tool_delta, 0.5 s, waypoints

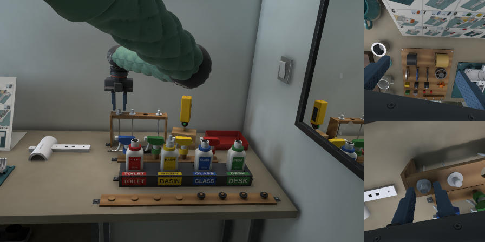R -232 411 1209, 0 100 0, 99 0 11, 30. L -960 276 1050, 0 100 0, 100 0 -8, 110. Base. Camera 1383, 2 35 94, 100 -7 0

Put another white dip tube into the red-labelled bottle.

R499500511500500500500 L500500500500500500500 B500500500
